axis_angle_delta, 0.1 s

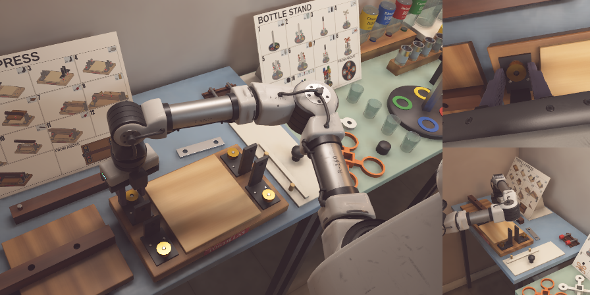R 679 205 862, 0 0 -100, 13 -99 0, 36. Base. Camera 145 398 1666, 53 -41 -74, -50 -86 12

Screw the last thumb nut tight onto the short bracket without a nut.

position: 0.0 0.0 0.0; rotation: 0.00 0.00 1.00 27.7
